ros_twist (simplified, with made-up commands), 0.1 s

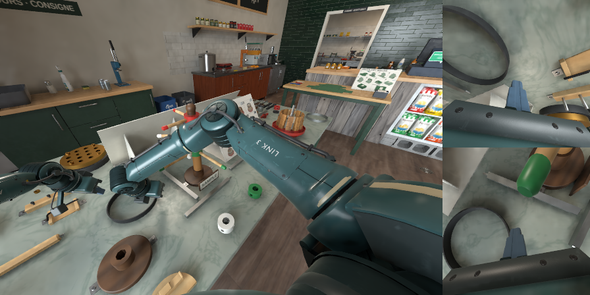R 549 -17 56, 37 -25 -89, -54 -84 1, 0. L 671 169 63, 37 -25 -90, 55 83 0, 0. Base. Camera 106 -45 529, 71 -42 -57, -51 -86 0

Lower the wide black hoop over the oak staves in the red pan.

right_twist: {linear: {x: -0.001, y: 0.000, z: -0.006}, angular: {x: 0.00, y: 0.00, z: 0.00}}
right_gripper: {position: 0.000}
left_twist: {linear: {x: -0.001, y: -0.002, z: -0.013}, angular: {x: 0.00, y: 0.00, z: 0.00}}
left_gripper: {position: 0.000}
cmd_vel: {linear: {x: 0.000, y: 0.000}, angular: {z: 0.00}}
